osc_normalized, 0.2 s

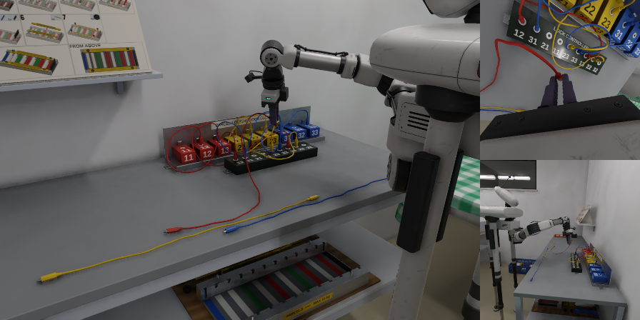R 765 -9 187, 20 -23 -95, 58 -75 31, 11. Base. Camera -209 723 511, 79 -49 -36, -52 -85 0

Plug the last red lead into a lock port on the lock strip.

[0.195, 0.225, 0.013, 0.113, -0.128, -0.140, 1.00, 0.000, 0.000, 0.000]
